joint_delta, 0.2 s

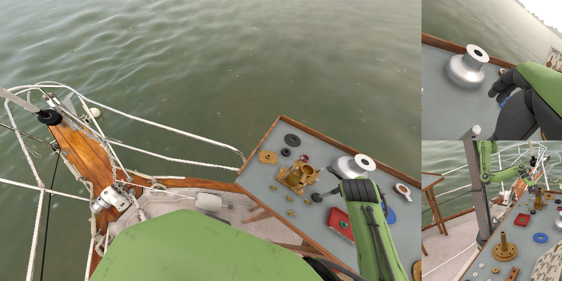R joints -5 42 115 -85 66, 444 -434 186, 9 -13 -99, 59 -79 16, 73, tips 15 3 124, 24 91 126, 6 90 125, -10 40 66. Torso joints 920. Base. Camera 116 24 772, 52 19 -83, 34 -94 0

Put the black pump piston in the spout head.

R497500498508499484t500512500i500490499m500488500r500500499 B500500500
